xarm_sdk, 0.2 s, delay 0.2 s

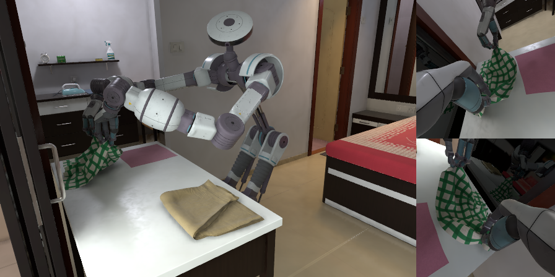R 848 -199 993, 0 0 -100, 80 60 0, 0, tips 21 53 151, 31 68 154, 6 68 153. L 857 105 1026, 0 -2 -100, -40 92 -2, 0, tips 23 -51 151, 31 -70 154, 6 -67 152. Base. Camera 1135 1309 1394, -51 -80 -30, -84 55 -3
right.set_servo_cartesian([848.0, -199.3, 993.1, 179.9, -0.3, 127.0])
right.set_gripper_position(0)
right.move_thumb(21.3, 53.3, 151.1)
right.move_index(31.2, 68.2, 153.7)
right.move_middle(5.7, 67.9, 153.1)
left.set_servo_cartesian([857.3, 105.2, 1025.7, -179.1, -0.3, -156.7])
left.set_gripper_position(0)
left.move_thumb(23.3, -50.9, 151.2)
left.move_index(30.7, -69.9, 153.6)
left.move_middle(6.2, -67.2, 151.9)
base.move(0.0, 0.0, 0.0)

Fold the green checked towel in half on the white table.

right.set_servo_cartesian([861.3, -189.8, 1034.3, 179.9, -0.4, 128.9])
right.move_thumb(25.4, 81.0, 138.0)
right.move_index(29.3, 48.7, 144.6)
right.move_middle(6.5, 59.0, 148.8)
left.set_servo_cartesian([868.4, 129.1, 1053.1, -179.4, -0.2, -158.4])
left.move_thumb(23.8, -68.1, 144.3)
left.move_index(29.3, -57.5, 148.5)
left.move_middle(6.5, -65.6, 150.8)
base.move(-0.1, -0.1, 0.0)
